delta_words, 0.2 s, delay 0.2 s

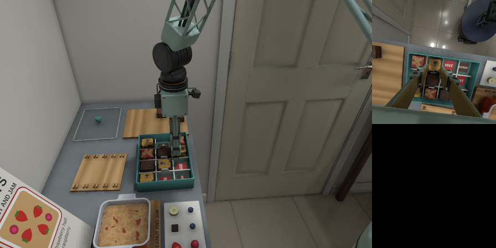R -37 615 708, 0 100 -1, 11 -1 -99, 42. Camera 677, 0 59 81, 100 0 0

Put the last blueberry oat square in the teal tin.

R down 10 tipaway 0 close 2
